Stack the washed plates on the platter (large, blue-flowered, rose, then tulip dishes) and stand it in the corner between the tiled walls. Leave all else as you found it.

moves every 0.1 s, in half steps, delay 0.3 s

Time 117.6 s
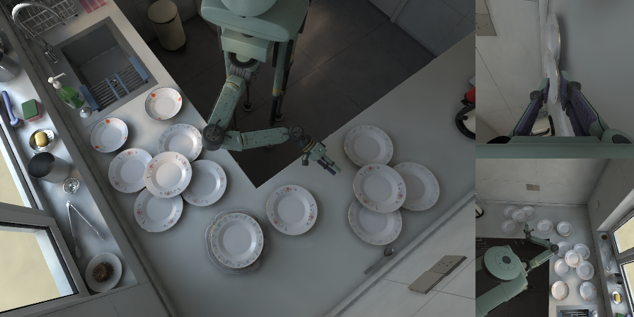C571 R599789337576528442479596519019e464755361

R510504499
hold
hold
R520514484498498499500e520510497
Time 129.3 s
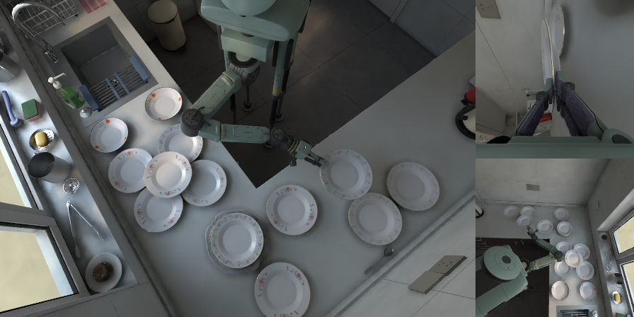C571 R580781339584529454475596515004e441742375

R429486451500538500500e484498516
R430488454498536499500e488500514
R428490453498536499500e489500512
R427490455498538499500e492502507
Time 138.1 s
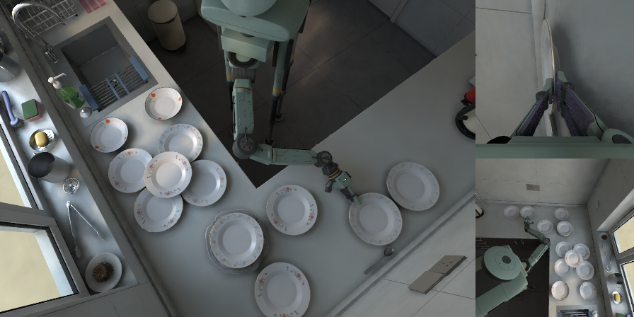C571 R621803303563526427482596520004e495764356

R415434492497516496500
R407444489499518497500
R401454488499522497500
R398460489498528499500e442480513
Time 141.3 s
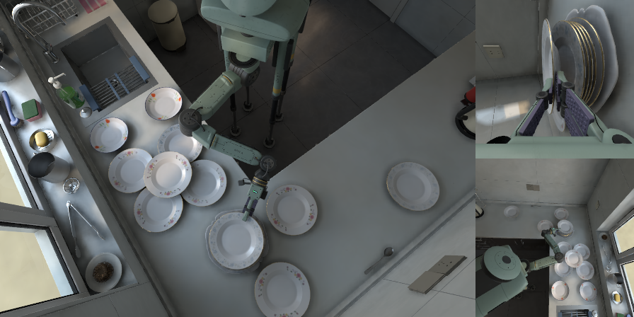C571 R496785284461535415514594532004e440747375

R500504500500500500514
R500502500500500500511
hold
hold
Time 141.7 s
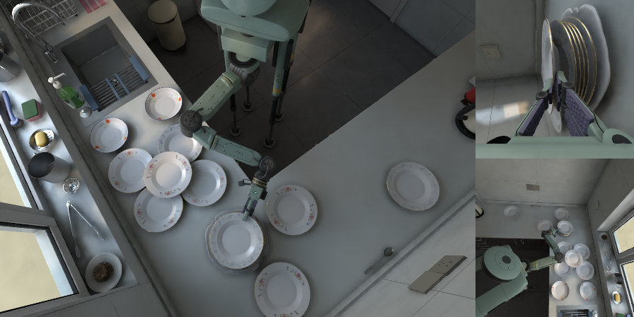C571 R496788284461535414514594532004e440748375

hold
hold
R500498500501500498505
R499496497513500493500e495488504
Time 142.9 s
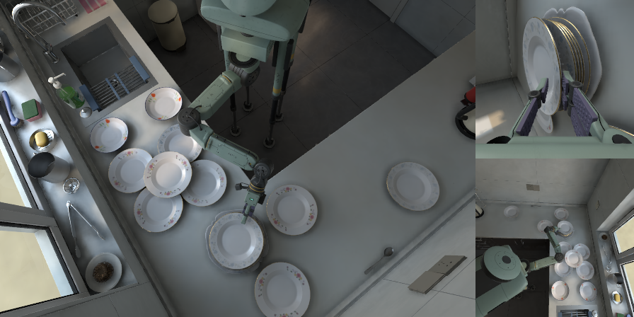C571 R495787283470568433527573562023e439745376

R513496530
R519494543
R530492558500500500496e498490503
R553492564501498498500e510484494
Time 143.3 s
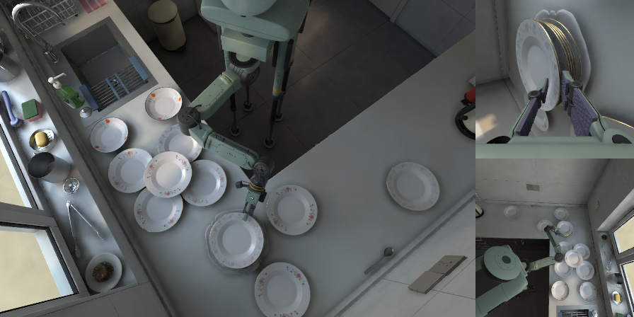C571 R497787287471570435528571564023e439744376

R577492564500494500500
R595494555496488500500
R602498550494484499500
R609500547492480498500e548498467
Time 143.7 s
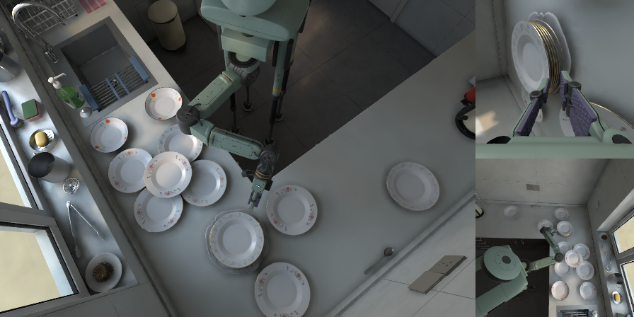C571 R506785299473570434528571564019e439743377

R607502542490476497500e546496471
R611502539489470496500
R614504538489468496500
R614504538489466496500
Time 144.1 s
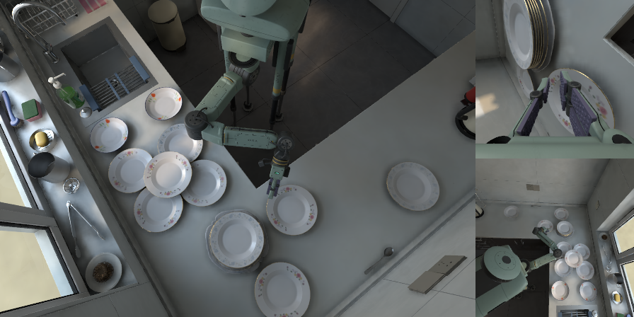C571 R527784310482567428521574564019e448742370

R613504536487464495500e545506477
R607504534484462496500e540506481
R608504533484462496500e540508481
R604506531487462495500e541510484
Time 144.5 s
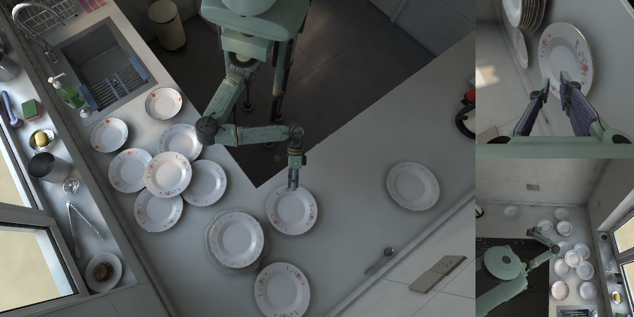C571 R551785318501560420508579560019e458743364

R604506531487462495500e543512485
R604508531484462496500e543514485
R601506529484462496500e539516487
R605508529487462495500e545514489
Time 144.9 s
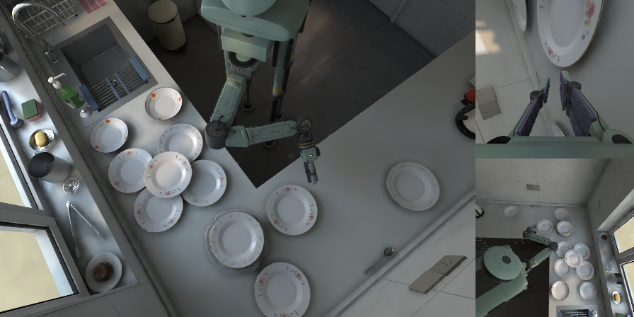C571 R576786326528550418494586551019e470745360

R607508530487462495500
R612510528484462496500
R611510528486464497500
R611512528487466495500e561522493
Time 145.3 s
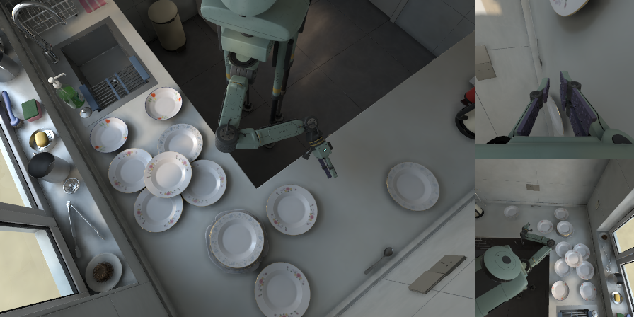C571 R595788332548542423486591540019e478747357

R613514527487468495500e569520495
R612516526489472496500e571524496
R614520522490474497500
R609524518492480498500
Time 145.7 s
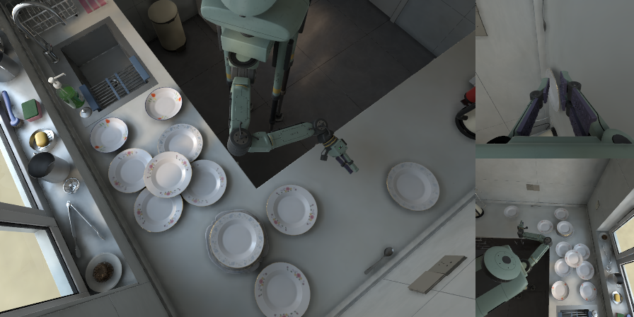C571 R619790338567532434480595526019e490752355

R603526512494484499500e579528510
R587530505497490498500e571524512
R559528496498496499500
R528518495
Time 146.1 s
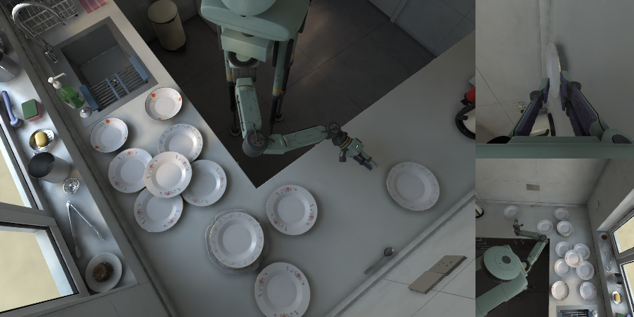C571 R643794343578527444479596516019e507758356

R507506495
hold
R499500497
R503502495
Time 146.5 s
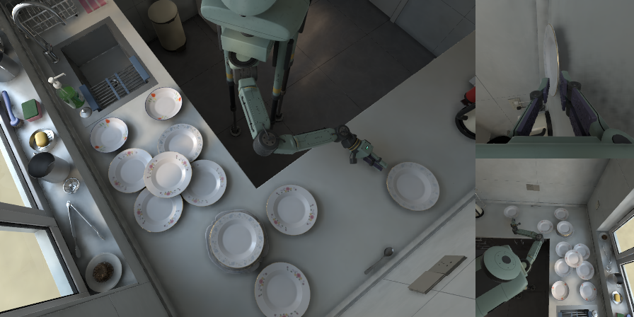C571 R653799343580526446478597514019e518762358

R520514481
R537526466498500499500
R546526464
R544516467
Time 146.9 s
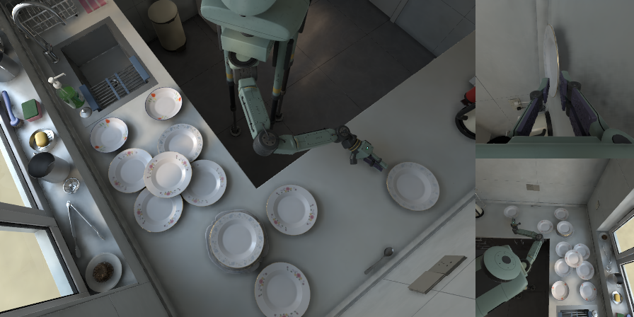C571 R654799342580526446478597514019e518762358

R533506477e531500510
R523504483500500500481
R512500491
hold
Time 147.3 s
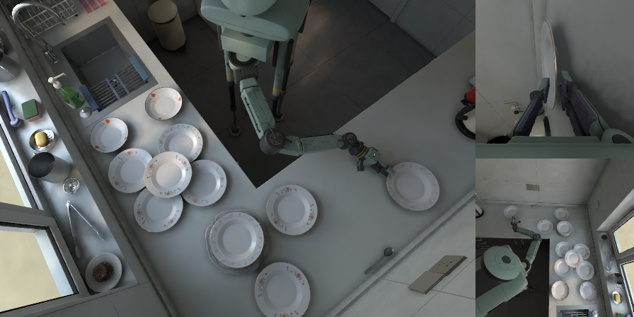C571 R664804335580525446479597514019e527766361

hold
R498494499
R489474499
R476450494500502500500
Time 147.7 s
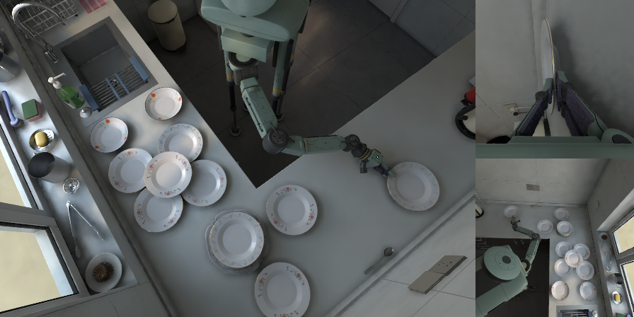C571 R665804334580525446479597514004e529766362

R449432485498506499500
R422428479499510497500e430450477
R405440477499514497500
R399448476499516497500
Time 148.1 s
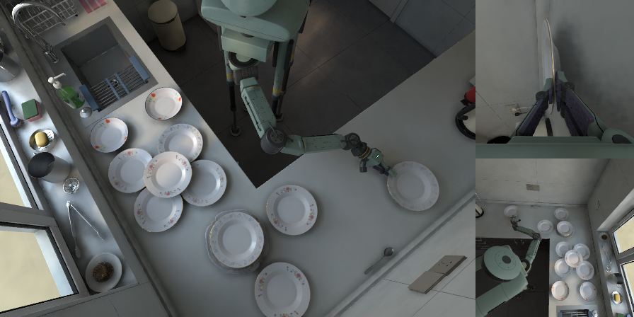C571 R660796332579527444478596515004e524759360

R397458475499520497500e423474489
R392462472499524497500e428474494
R389466472497528496500e429478497
R389472472499530497500e434482500
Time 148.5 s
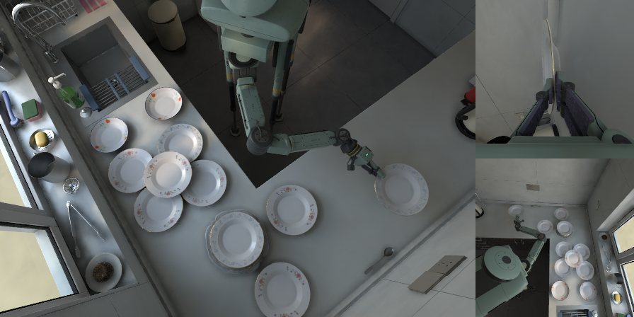C571 R639786328571528436479596519004e507750356

R388472472499532497500e443482503
R386474471499536497500
R387476469498538499500
R387478469500538500500e453490506
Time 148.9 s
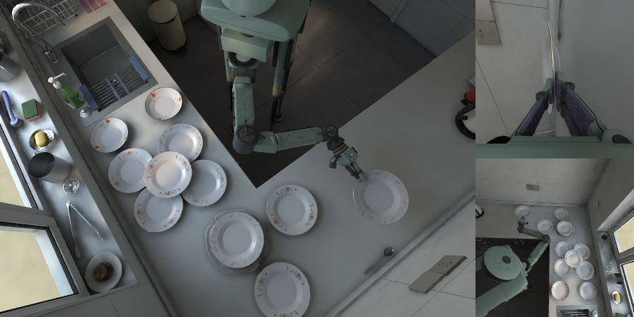C571 R619780323558529424483596523004e497746356

R390480468499538497500e459488507
R390482468499540497500e464488507
R391484466498540499500e468490507
R392486465498540499500e464494507
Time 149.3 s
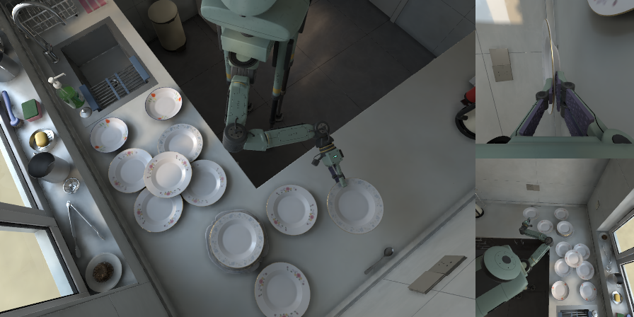C571 R595776316536531412489595529004e486743357

R390488464498540499500e464500507
R391490462500538500500e463498509
R389492461499538502500e465496510
R386492459497538501500e464494512
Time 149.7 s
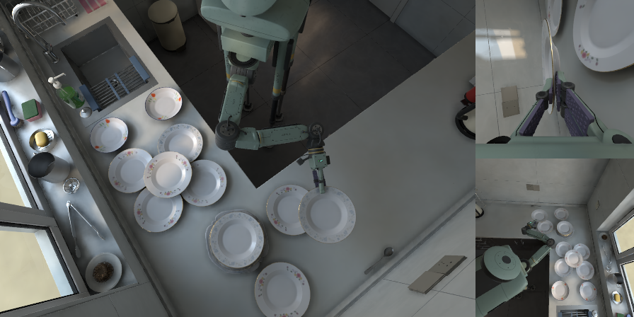C571 R569774308506532406500595532004e477741358

R387494460497534501500
R387496460497532501500
R391500462499530502500
R389502461499528502500e455500519
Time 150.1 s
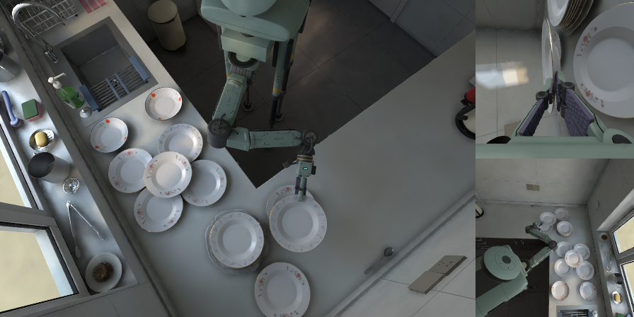C571 R546773300481534408508594533004e468740361

R391504462497522501500e453498522
R392506463497520501500e450500525
R390512464499518502500e449504526
R397518467499514502500e450508527
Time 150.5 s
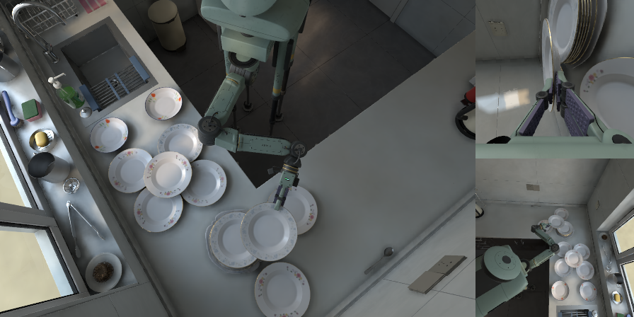C571 R526773292465535413513594532004e461741364

R416526474496508503500e457512524
R438532484e466514520
R468522491
hold
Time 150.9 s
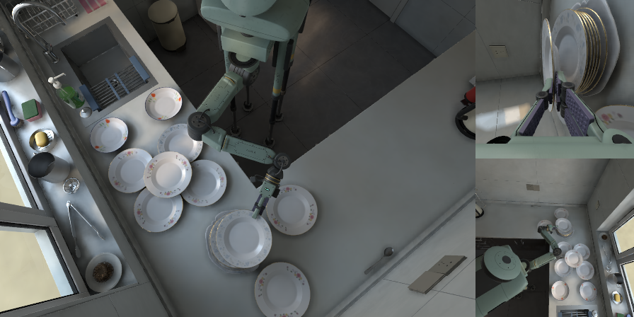C571 R502778284455535418517594531004e448743370

R502496501
hold
hold
R500498500496500503500
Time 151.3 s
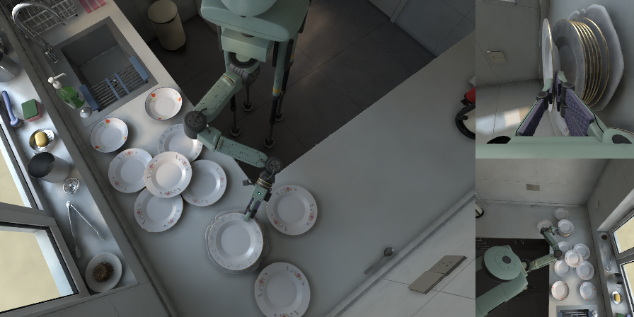C571 R498781283455535418517594531004e445744372

R502502501
R503512504
R503518504
R501516503
R499512502
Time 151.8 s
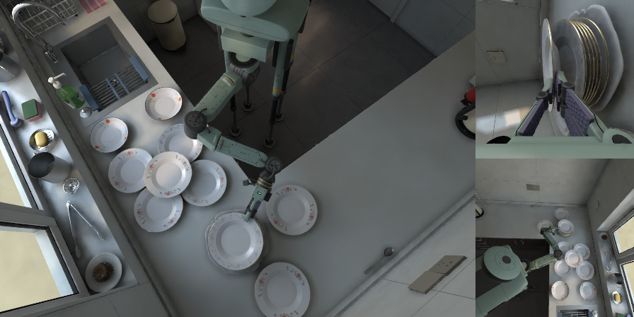C571 R498782283455535418517594531004e446745371

R499508502
R500504500500500500514
R500500500500500500511
hold
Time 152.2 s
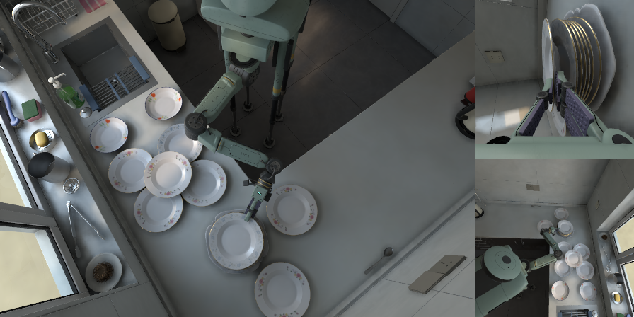C571 R498785283455535418517594531004e446746371

hold
R498498499506500497506
R497494496520500488500
R497494494530500483500e494486506
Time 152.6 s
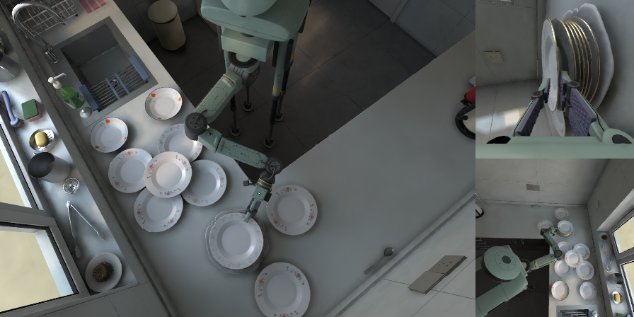C571 R498786283455535418517594531017e446747371

R498496495534500480500
R499500497534500480500
R498500499537500479500
R503500504528500483500
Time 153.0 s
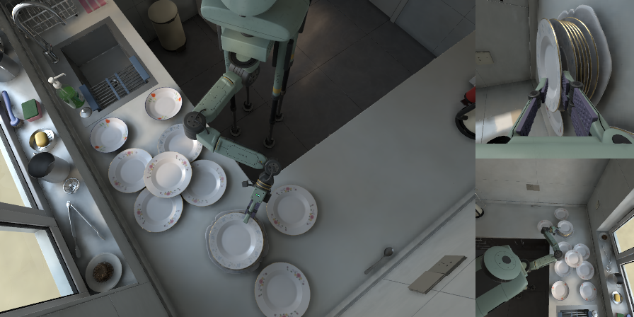C571 R498785282458548423523588542024e445745372

R507496513
R512496523503500499500
R515496527
R522494535
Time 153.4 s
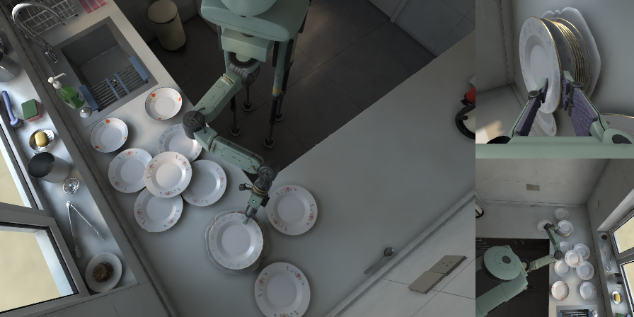C571 R498785282466570437534572561024e445745372

R528494548e499490502
R510490560500502500496e486484513
R470486570499504502500
R432484565499508502500
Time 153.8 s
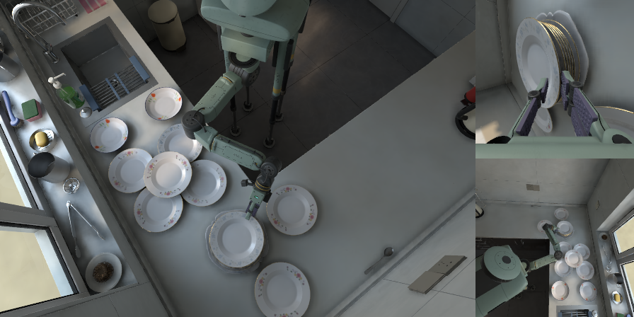C571 R501784288466571438534571562023e444745372

R410488558500512504500
R398492551499516506500e439488564
R395496544498518508500
R387496542497522510500e450484566
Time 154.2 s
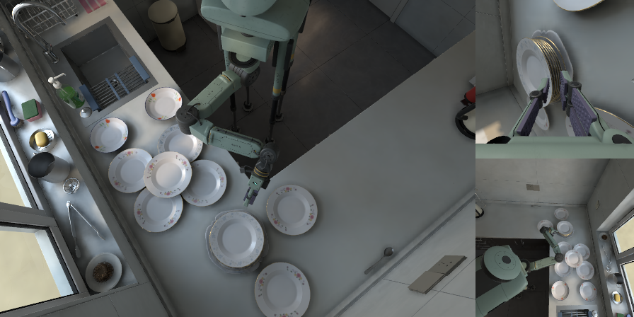C571 R496781301464570438535572560020e437743378

R393496539497522510500e461460565
R389496539496526511500e468454565
R389496539496528511500e472472558
R389496539495530513500e473488552
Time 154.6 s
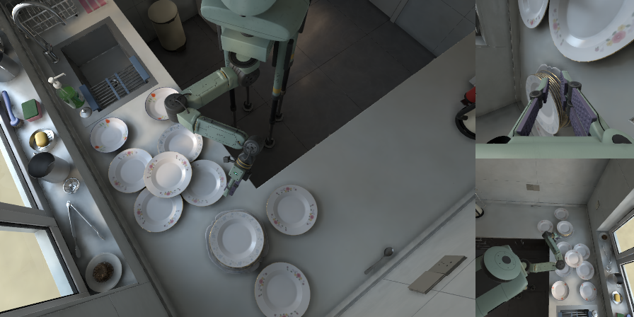C571 R475780311453566442538575554020e425740392

R391496535495530513500e479490546
R390498537493532512500e482494545
R388498536493532512500e483496543
R389498534494532515500e487494536
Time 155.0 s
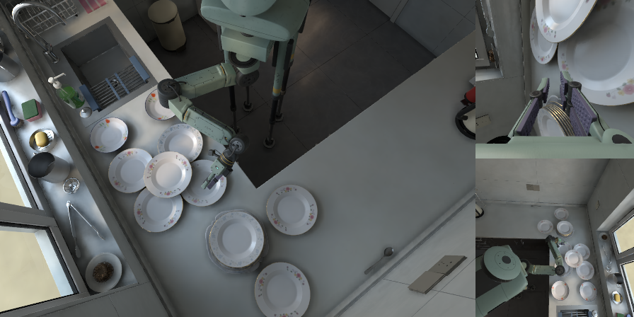C571 R451779319437560450541580544020e418734405

R392496533494532515500
R391498535494532515500
R391498535493532512500e492502527
R392500533493532512500e494498524
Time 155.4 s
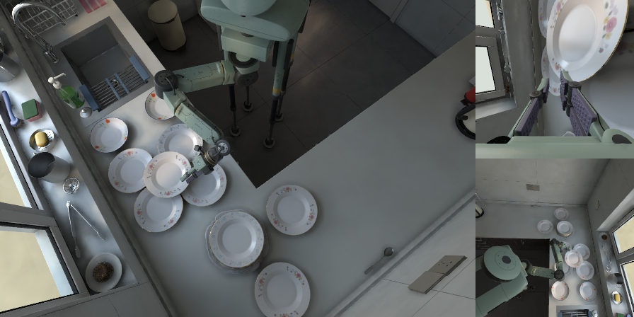C571 R428778326422551463542586530020e415733414

R393498532495530513500
R390498533495528513500
R392500533495526513500
R390502533493526512500e494508515
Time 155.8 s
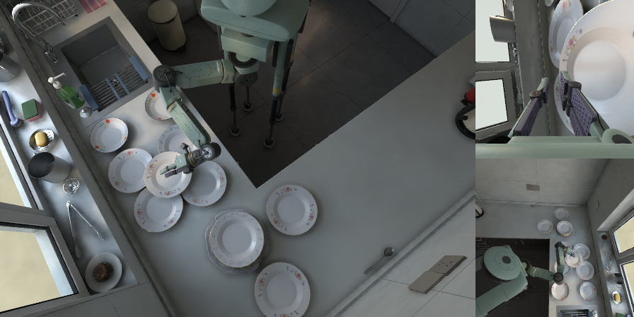C571 R405778333411542480539590516020e412733420

R391502531494524510500e495506513
R392502529495522509500e495508513
R392504529496518507500e495512509
R390504528496516507500
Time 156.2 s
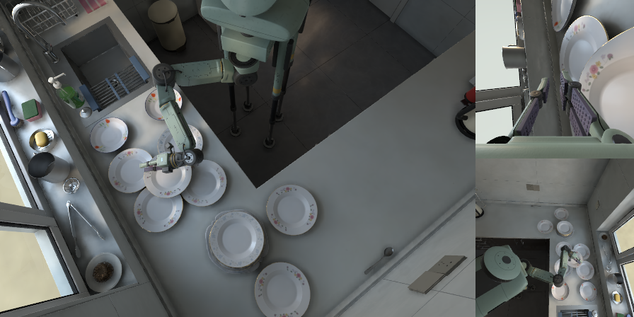C571 R382778340406533497533594505020e411735424

R393504527498512508500
R420504520498506503500
R460504510499502502500
hold
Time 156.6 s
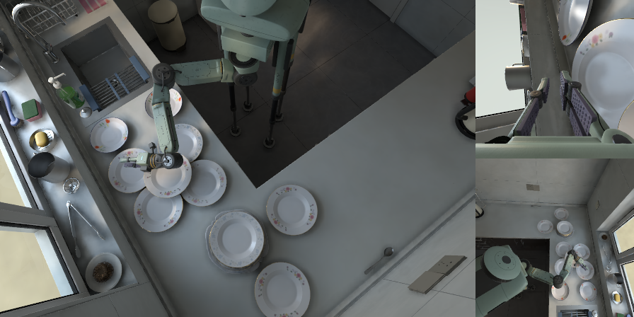C571 R355779347405527512527596497020e409738426

hold
hold
hold
R477502503
